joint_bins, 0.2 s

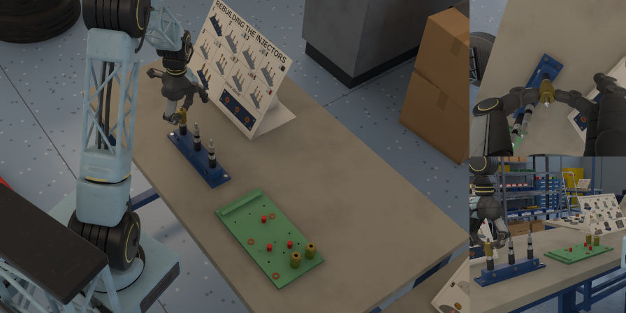R joints -25 29 -1 112 -1 37 16, 617 244 121, 3 0 -100, 99 16 3, 22, tips 0 -25 158, 30 95 177, 0 20 160, -30 94 176. Torso joints 524. Camera -392 -682 1434, 54 39 -74, 58 -81 0

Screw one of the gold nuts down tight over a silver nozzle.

128 130 128 128 128 127 128 12 128 128 128 128 128 128 128 128 128 128 128 128 128
